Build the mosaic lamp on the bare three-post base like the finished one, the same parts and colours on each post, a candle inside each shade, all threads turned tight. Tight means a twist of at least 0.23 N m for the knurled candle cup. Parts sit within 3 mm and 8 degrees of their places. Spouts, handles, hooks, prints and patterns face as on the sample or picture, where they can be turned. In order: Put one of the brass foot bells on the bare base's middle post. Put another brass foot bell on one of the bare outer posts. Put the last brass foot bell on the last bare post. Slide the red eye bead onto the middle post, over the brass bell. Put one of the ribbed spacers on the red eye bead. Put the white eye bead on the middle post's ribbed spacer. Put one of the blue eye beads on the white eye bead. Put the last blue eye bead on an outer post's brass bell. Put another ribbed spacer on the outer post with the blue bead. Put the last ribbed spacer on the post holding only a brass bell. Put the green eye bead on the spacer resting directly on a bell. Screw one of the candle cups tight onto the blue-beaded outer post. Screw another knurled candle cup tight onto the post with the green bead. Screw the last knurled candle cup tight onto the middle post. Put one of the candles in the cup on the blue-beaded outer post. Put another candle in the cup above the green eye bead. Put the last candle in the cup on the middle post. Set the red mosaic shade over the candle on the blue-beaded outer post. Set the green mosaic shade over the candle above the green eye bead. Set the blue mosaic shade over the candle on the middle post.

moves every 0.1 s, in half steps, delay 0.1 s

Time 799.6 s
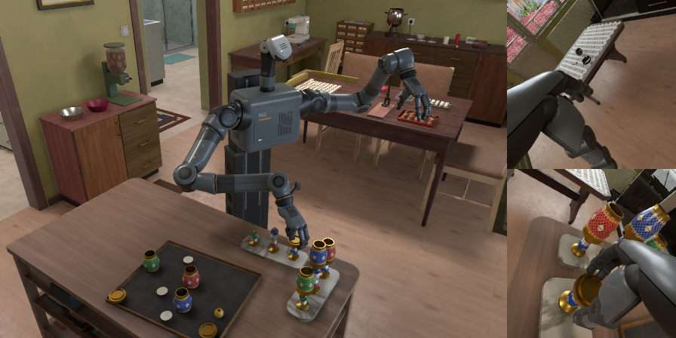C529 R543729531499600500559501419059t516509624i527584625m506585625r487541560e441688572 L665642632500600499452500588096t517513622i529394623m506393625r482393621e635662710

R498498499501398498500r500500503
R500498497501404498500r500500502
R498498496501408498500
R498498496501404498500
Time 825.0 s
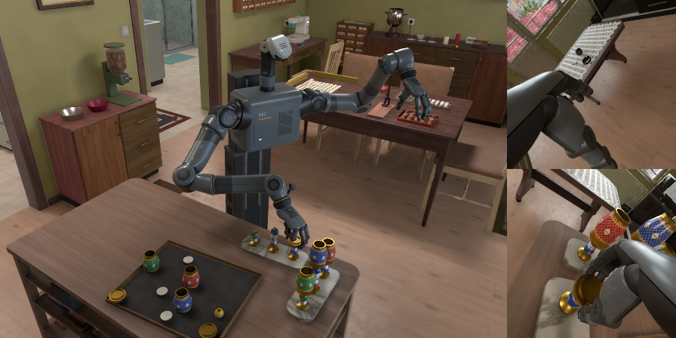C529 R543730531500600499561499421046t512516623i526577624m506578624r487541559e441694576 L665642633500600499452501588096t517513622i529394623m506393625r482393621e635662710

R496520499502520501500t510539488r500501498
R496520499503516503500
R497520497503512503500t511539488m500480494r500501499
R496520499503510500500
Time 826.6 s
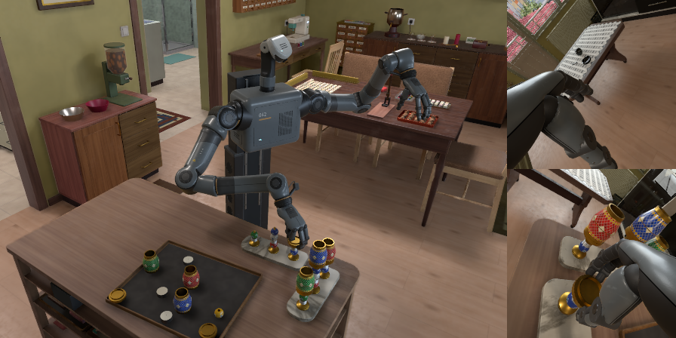C529 R543730530500600499554499416050t514512623i526579625m506579624r486543557e443696577 L666642632500600499452500588096t517513622i529394623m506393625r482393621e635662710

R500480500t499499500i500502500m500502500
R500470500t501493500i501507500m500507500r500499503
R500468500t502495500i500505500m500505500r500498506
R500472500t503498500i500503500m500502500r500497507
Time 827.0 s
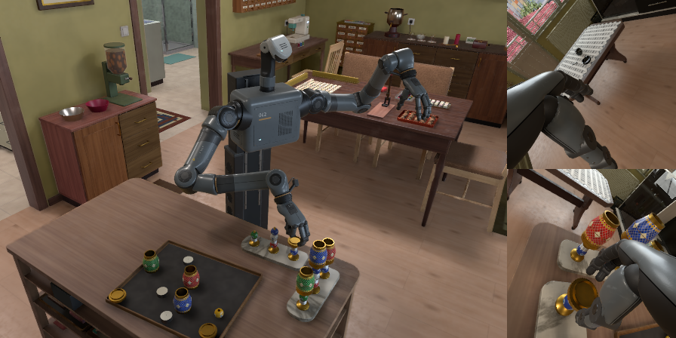C529 R543725530500600499555499417059t514509623i527584625m506584624r487542558e443695576 L665642632500600499452500588096t517513622i529394623m506393625r482393621e635662710

R500480500500500503500r500498506
Rr500499504
Rt501501500
hold
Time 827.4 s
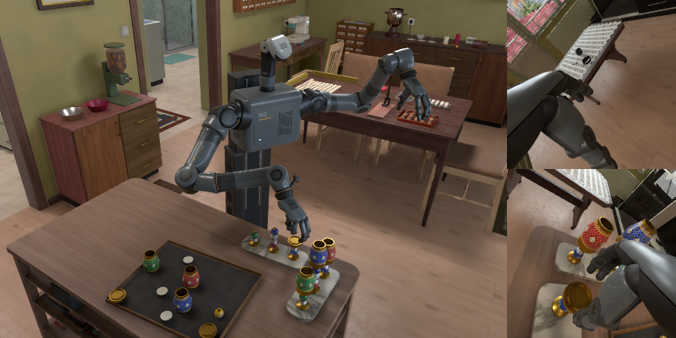C529 R543721530499600499555500417060t516508623i527585625m506584624r487540565e444693574 L666642632500600499452500588096t517513622i529394623m506393625r482393621e635662710

R500500500r500500501
hold
R500492500e498490499 L500492500e500492500
R500478500e498476499 L500478500e500478500
R500464500e498464499 L500464500e500464500
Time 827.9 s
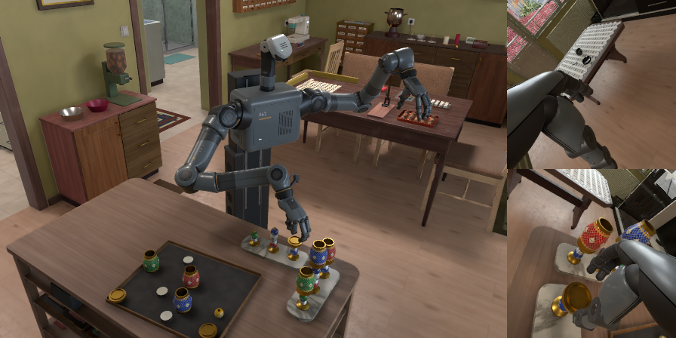C529 R543720530499600499555500417060t517508623i527585625m506584624r487540567e444693574 L666641632500600499452500588096t517513622i529394623m506393625r482393621e635661710

R499454502e498458499 L499454502e501456498
R499448502e501456498 L499450502e501452498
R500452500e500458500 L500452500e501454498
R501458498e500458500 L500458500e500458500
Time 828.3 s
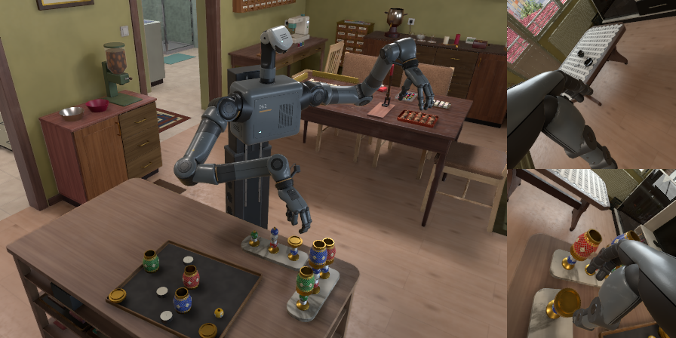C529 R543708530499600499555500417060t517508623i527585625m506584624r487540567e444682574 L666629632500600499452500588096t517513622i529394623m506393625r482393621e636649710

R500460500e500458500 L500460500e500460500
R500460500e499458502 L500460500e500460500
R500458500e500458500 L500458500e500458500
R500458500e500458500 L498458499e500458500
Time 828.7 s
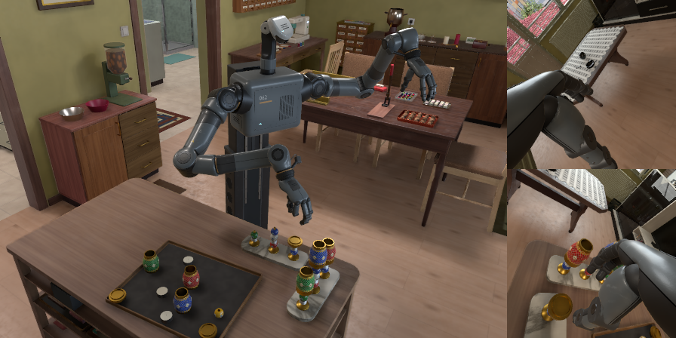C529 R543699530499600499555500417060t517508623i527585625m506584624r487540567e444672573 L666620632500600499452500588096t517513622i529394623m506393625r482393621e636640710

R500464500e499460502 L500464500e499462502
R500476500e497466503 L500476500e497474503
hold
hold
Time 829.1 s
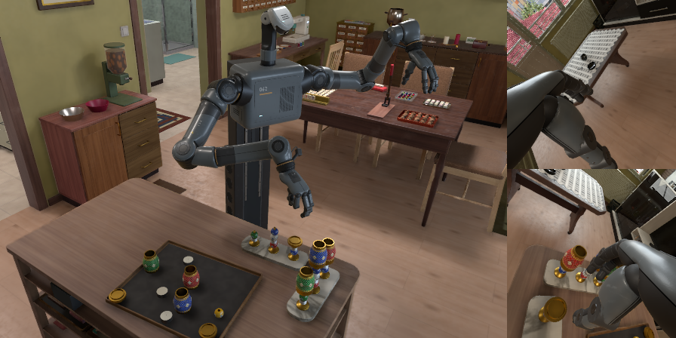C529 R543694530499600499555500417060t517508623i527585625m506584624r487540567e444666574 L666615632500600499452500588096t517513622i529394623m506393625r482393621e636634710

L500500500
hold
hold
R489498491t500499500i500501500m500502500
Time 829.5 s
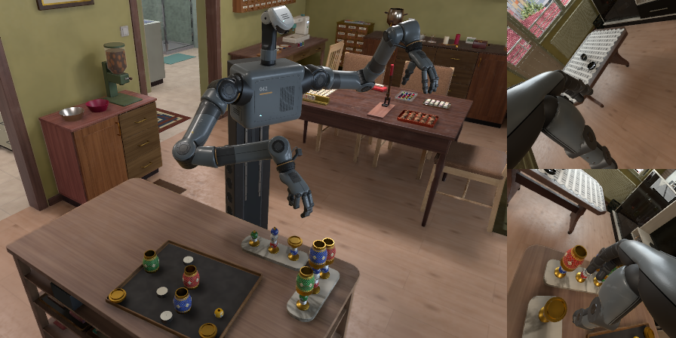C529 R543694530499600499555500417060t517508623i527585625m506584624r487540567e444666574 L666615632500600499452500588096t517513622i529394623m506393625r482393621e635634710

R475498480
R455506466500504500500
R438512452500510500500
R426518445501516498500
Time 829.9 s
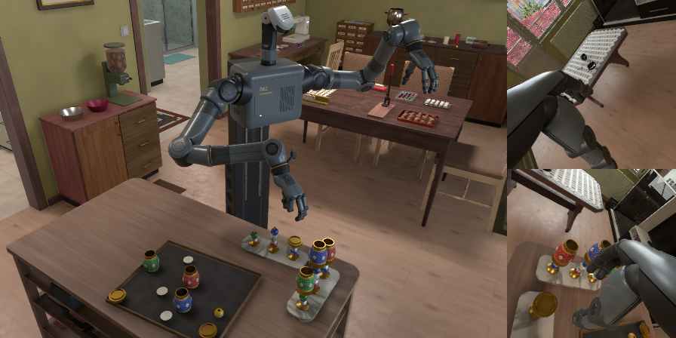C529 R534695523499600499552500415062t517508623i527586625m506586624r487540567e438663576 L666615632500600499452500588096t517513622i529394623m506393625r482393621e635634710

R420522440500520500500
R414526441500520500500
R413526445500520500500
R412524447500522500500
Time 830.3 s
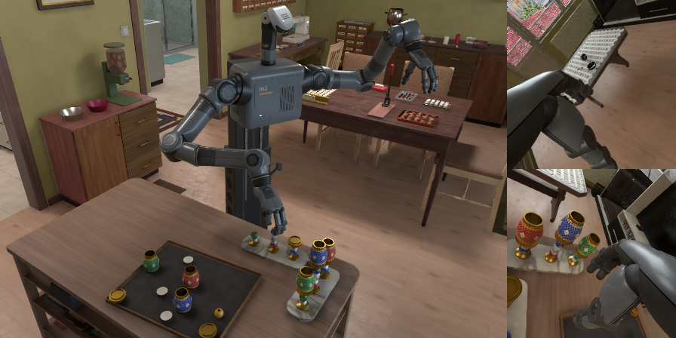C529 R516700511500600500539500408062t517508623i527586625m506586624r487540567e430661581 L666615632500600499452500588096t517513622i529394623m506393625r482393621e635634710

R411524448499522502500e471484520
R408526451499522502500e472484519
R409526454500522500500
R408526458500520500500
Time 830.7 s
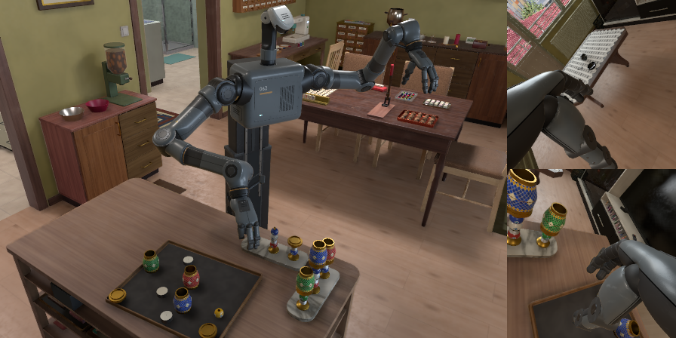C529 R499705501500600500525500403062t517508623i527586625m506586624r487540567e425658584 L666615632500600499452500588096t517513622i529394623m506393625r482393621e635634710

R405526459499520502500
R405528461499522502500
R405526464500522500500
R403526467500520500500
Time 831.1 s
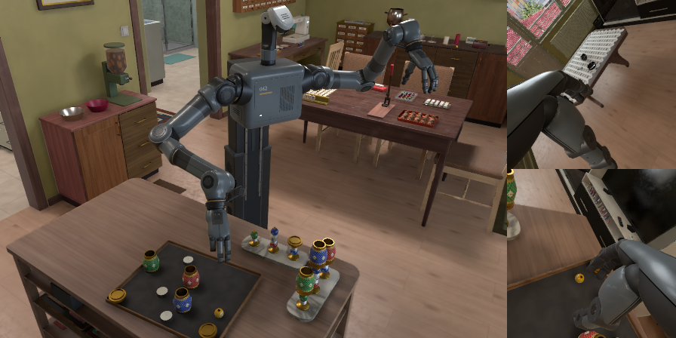C529 R478711492500600500510500400062t517508623i527586625m506586624r487540567e421657588 L665615632500600499452500588096t517513622i529394623m506393625r482393621e635634710

R402526469500520500500e488492511
R399528472499522502500e490494510
R399526475499522502500e494498508
R400526478500522500500e497500507
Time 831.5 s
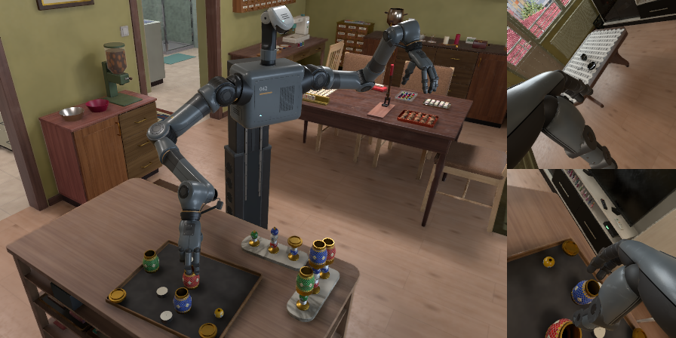C529 R456717486500600500494500400062t517508623i527586625m506586624r487540567e419656591 L665615632500600499452500588096t517513622i529394623m506393625r482393621e635634710

R401528479500520500500e499500504
R400528483499520502500e500502503
R399526485499522502500e502504501
R398528489499522502500e505506497
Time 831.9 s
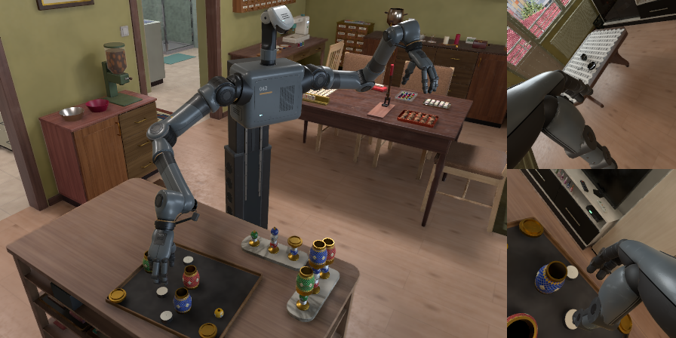C529 R434723481500600500478500402062t517508623i527586625m506586624r487540567e418656592 L666615632500600499452500588096t517513622i529394623m506393625r482393621e635634710

R399528490500520500500e508506494
R399530495500520500500e510506490
R400532496499522502500e514508486
R409530498499520502500
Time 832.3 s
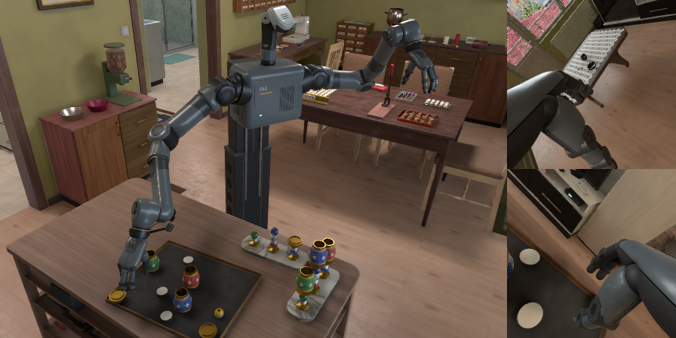C529 R411729480501600500463501407062t517508623i527586625m506586624r487540567e420657590 L665615632500600499452500588096t517513622i529394623m506393625r482393621e635634710

R419526501499514502500
R442522502499508502500
R465518502
R484510500
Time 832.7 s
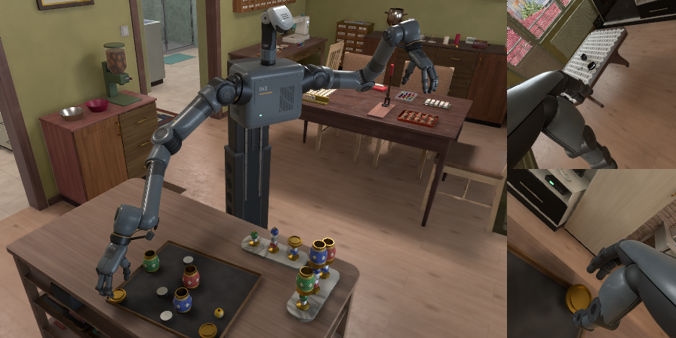C529 R395735480500600500455500411062t517508623i527586625m506586624r487540567e424659586 L665615632500600499452500588096t517513622i529394623m506393625r482393621e635634710

hold
R500498500500500500500
hold
hold
R500508500
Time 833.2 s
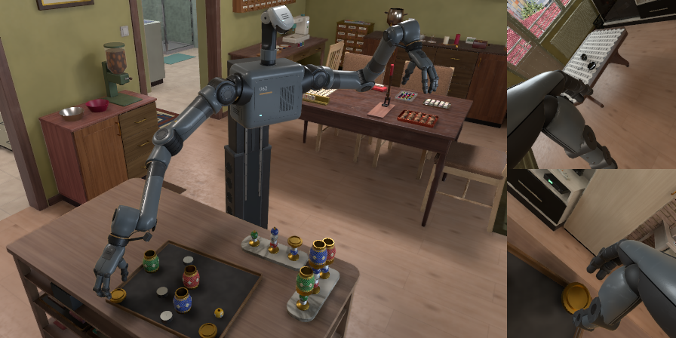C529 R395736480500600500454500411062t517508623i527586625m506586624r487540567e425659585 L666615632500600499452500588096t517513622i529394623m506393625r482393621e635634710

R500518500
R502530501
R502538501
R500534500
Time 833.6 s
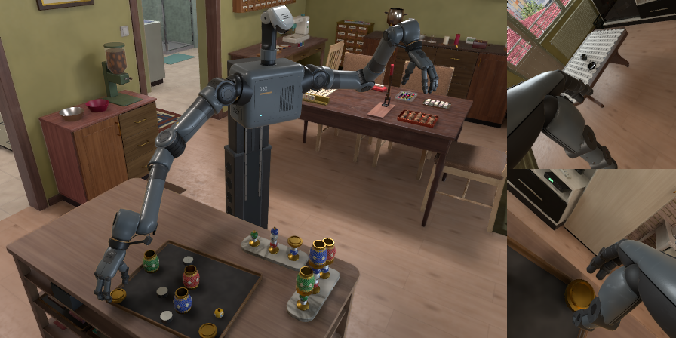C529 R395742480500600500454500411062t517508623i527586625m506586624r487540567e429662583 L665615632500600499452500588096t517513622i529394623m506393625r482393621e635634710

R500522500
R500510500
hold
hold
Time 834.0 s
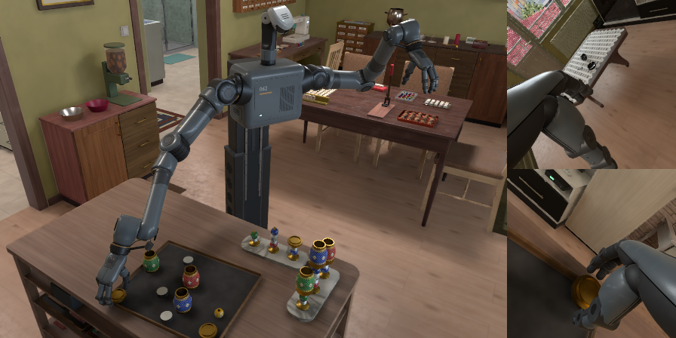C529 R395745480500600500454500411062t517508623i527586625m506586624r487540567e432663581 L666615632500600499452500588096t517513622i529394623m506393625r482393621e635634710

R499502502t500504500i500497500m500497500
R500504500499500502500t500506500i499495500m500495500
hold
Rt500505500i500495500m500495500
R499500502t500504500i500495500m500495500
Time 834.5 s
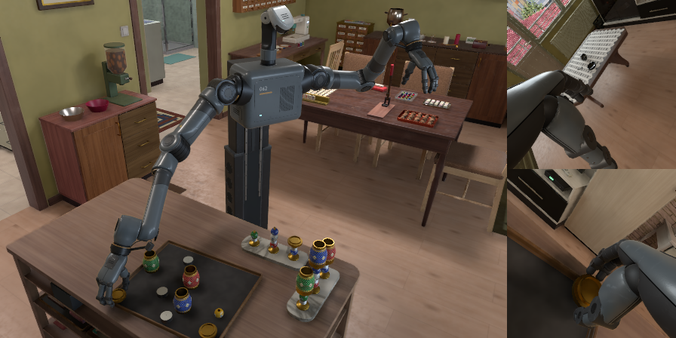C529 R395745480500600499454499411053t517512623i527581625m506582624r487540567e432663581 L666615632500600499452500588096t517513622i529394623m506393625r482393621e635634710

Rt500499500i500499500m500495500
Rt500506500i500498500m500498500r500500499
Rt501515499i500495500m500496499r500500497
Rt501522497i499491499m500493498
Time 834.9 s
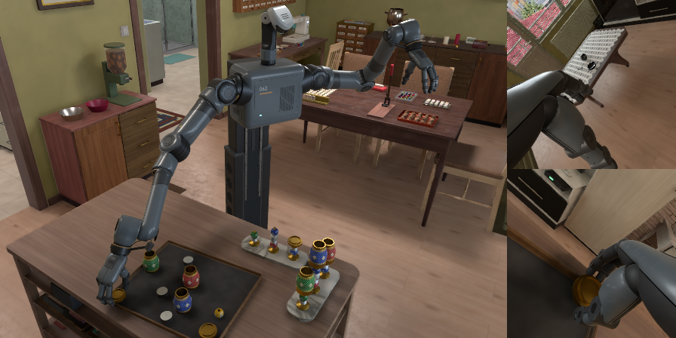C529 R395745480500600499454499411050t517513623i527579625m506579625r487540566e432663581 L666615632500600499452500588096t517513622i529394623m506393625r482393621e635634710

R500498500t501520497m500492498r500500497
R503482500t501520497i499488499m500489498r500500497
R509462502r500500497
R535448508500496500500r500500497
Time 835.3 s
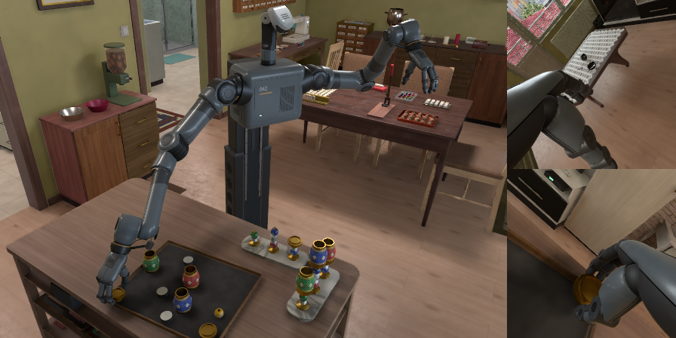C529 R395742480499600499454499411047t516515624i526579625m506579625r487540561e428662584 L665615632500600500452500588096t517513622i529394623m506393625r482393621e635634710

R563444515500492500500t502520496i499489498r500500497
R580448522500482500500
R589458523501470498500
R585468523501464498500r500501498e464468528
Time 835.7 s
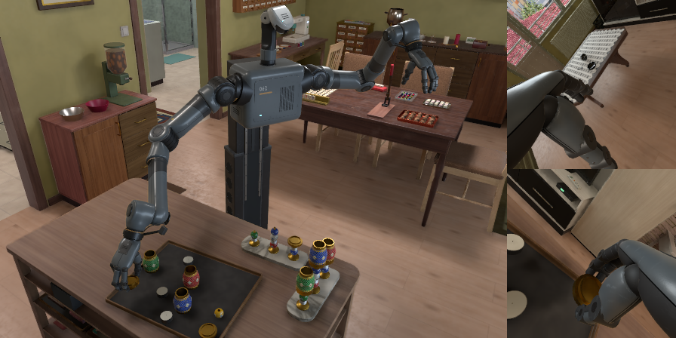C529 R409732484499600499464499407047t516515624i526578625m506579625r487540559e419659593 L665615632500600499452500588096t517513622i529394623m506393625r482393621e635634710

R575476522501462498500
R565480522501462498500
R559482522500462500500r500502499
R555484521500462500500
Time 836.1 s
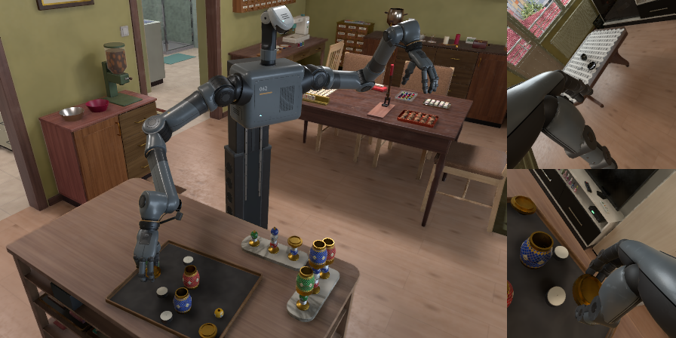C529 R425726488499600499491499400047t516515623i526578625m506579625r487541557e413653598 L665615632500600499452500588096t517513622i529394623m506393625r482393621e635634710

R552484522501462498500
R549486519501464498500
R546488519501464498500
R543488520501462498500
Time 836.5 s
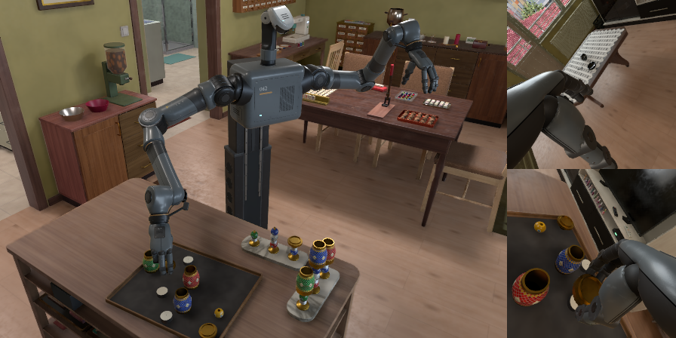C529 R436724493499600500519500402047t516515623i526578625m506579625r486543556e410646599 L666615632500600499452500588096t517513622i529394623m506393625r482393621e635634710

R542488521500462500500
R542488521500464500500
R540488520500464500500
R538490520501464498500
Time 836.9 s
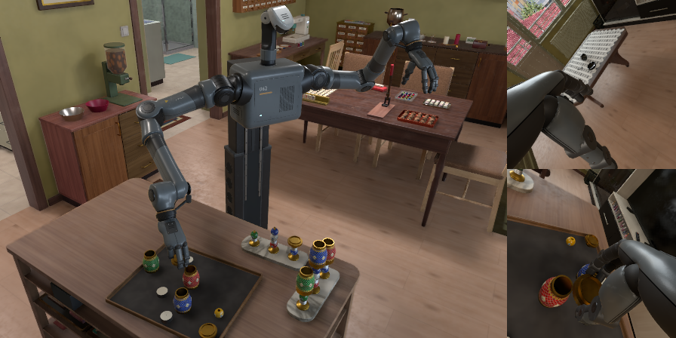C529 R447721498499600499549500413047t516515623i526578625m506579625r486543556e408636596 L665615632500600499452500588096t517513622i529394623m506393625r482393621e635634710

R538490520501462498500
R536490519500462500500t503521497
R535490521500464500500
R534492522500464500500
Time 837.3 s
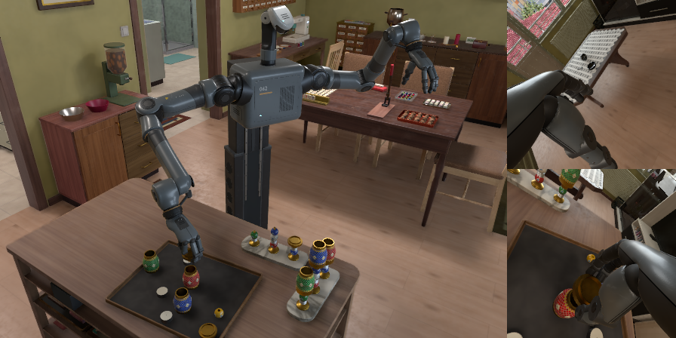C529 R454719502499600499569500428047t517515624i526578625m506579625r486543556e408633594 L666615632500600499452500588096t517513622i529394623m506393625r482393621e635634710

R535492521500462500500
R533492519501462498500
R530492520501464498500
R530494520500464500500
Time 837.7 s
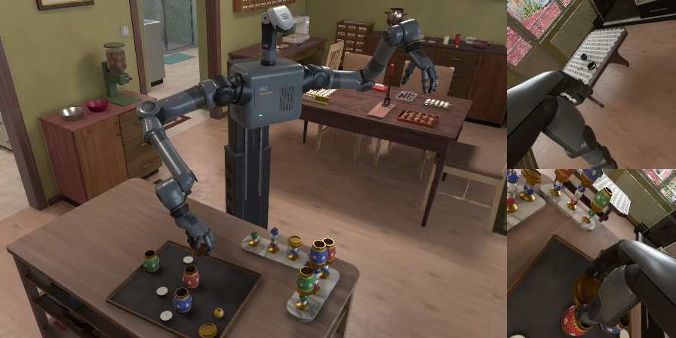C529 R462718507500600499588500453047t517515624i526578625m506579625r486543556e409637593 L666615632500600499452500588096t517513622i529394623m506393625r482393621e635634710

R529494521502462501500
R529494521502462501500
R528494520500464500500
R528494520500464500500e511506483
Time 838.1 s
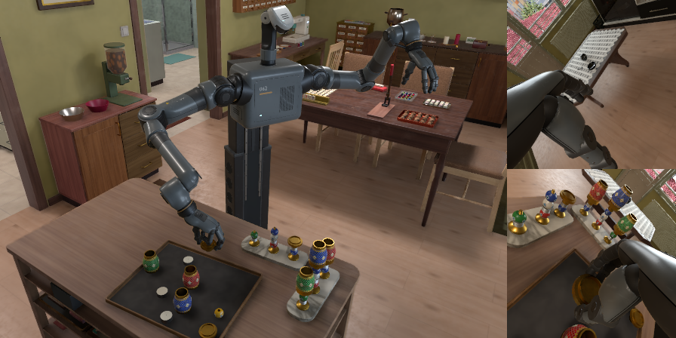C529 R468717511499600499597501477047t517515624i526578625m506579625r486543556e411640592 L665615632500600499452500588096t517513622i529394623m506393625r482393621e635634710

R526494521500464500500
R526494521501464498500
R526496521503464500500
R525494520500464500500
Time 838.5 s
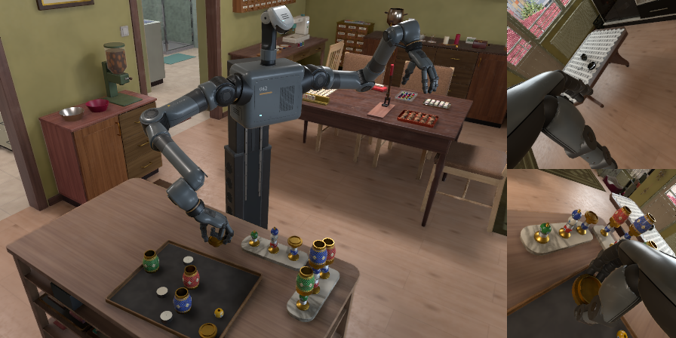C529 R474716516500600499600500504047t517515624i526578625m506579625r486543556e413642589 L665615632500600499452500588096t517513622i529394623m506393625r482393621e635634710

R526494521500464500500
R526494521500462500500
R523494519500466500500
R514498511502480501500
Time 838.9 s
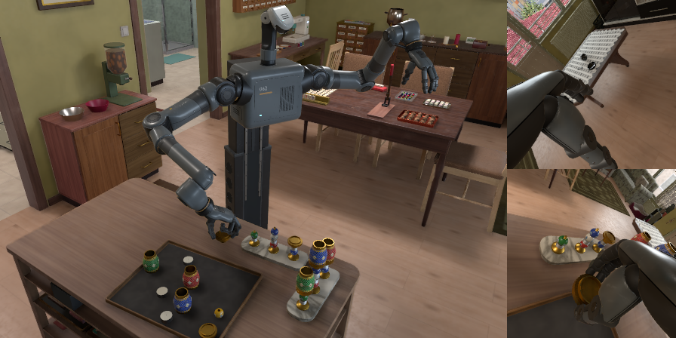C529 R479715520500600499595501532047t517515624i526578625m506579625r486543556e417644585 L666615632500600499452500588096t517513622i529394623m506393625r482393621e635634710

hold
hold
R499500502501500498500
hold
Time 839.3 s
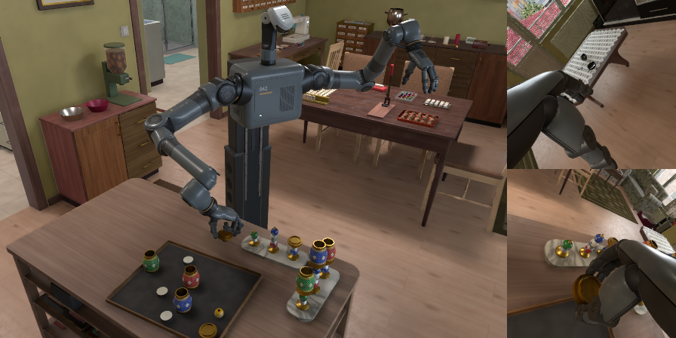C529 R480714521499600500593501537047t517515624i526578625m506579625r486543556e418645583 L666615632500600499452500588096t517513622i529394623m506393625r482393621e635634710

hold
R508498509500484500500
R519496518499468502500
R525494520499464502500
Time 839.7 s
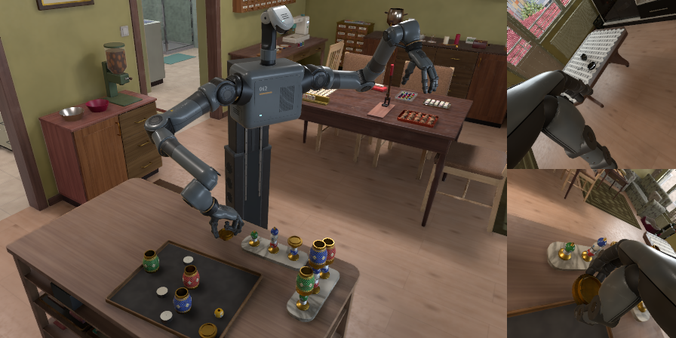C529 R482714523499600499588501548047t517515624i526578625m506579625r486543556e420646582 L665615632500600499452500588096t517513622i529394623m506393625r482393621e635634710

R524496522500464500500
R522496520500464500500t501521496
R522496520500462500500
R522496520501462498500
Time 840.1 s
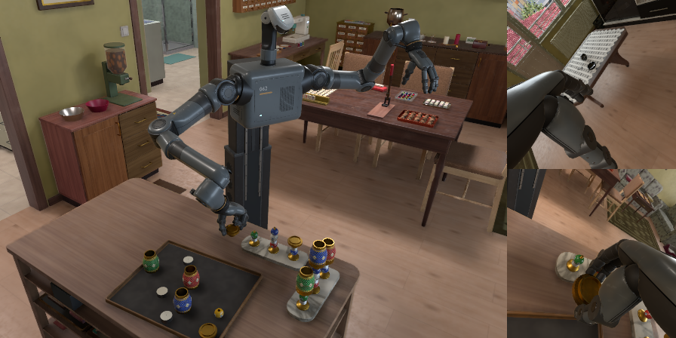C529 R486714527499600499574501568047t517515624i526578625m506579625r486543556e422648579 L666615632500600499452500588096t517513622i529394623m506393625r482393621e635634710

R521498522500464500500
R521498522500464500500
R521498522502464501500
R521498522502464501500
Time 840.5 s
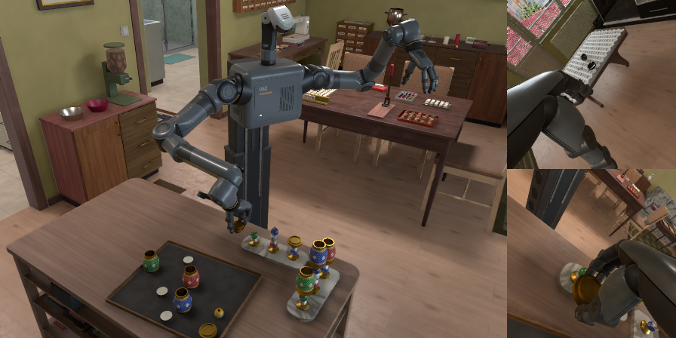C529 R491713532500600499552501586047t517515624i526578625m506579625r486543556e427650576 L666615632500600499452500588096t517513622i529394623m506393625r482393621e635634710

R519498521500464500500e518500484
R518498520500464500500
R516500521500464500500
R519500524500464500500
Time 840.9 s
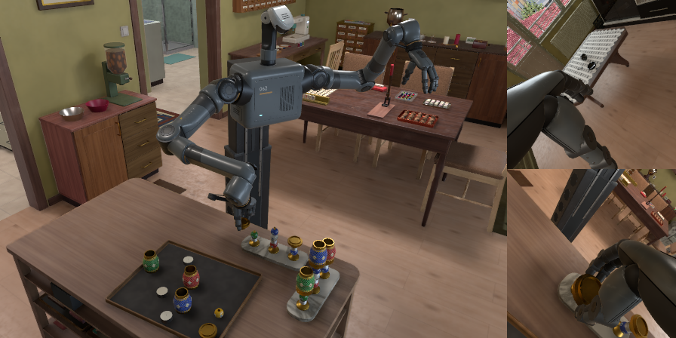C529 R495713536499600500526501597047t517515624i526578625m506579625r486543556e431651572 L666615632500600499452500588096t517513622i529394623m506393625r482393621e635634710

R521500522500464500500e520496482
R518500520500464500500e518484478
R516502521500464500500e518482478
R516502521500464500500e520484478
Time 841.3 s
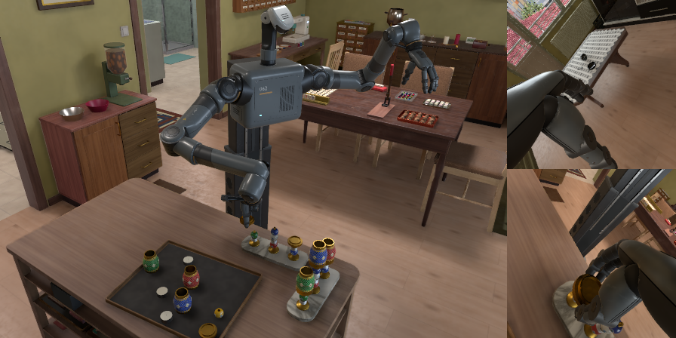C529 R499713541500600499498501600047t517515624i526578625m506579625r486543556e435650569 L666615632500600499452500588096t517513622i529394623m506393625r482393621e635634710

R516502521500462500500e520482478
R515504520500464500500e521486481
R515506520500464500500e521484481
R514508521500466500500e522486482
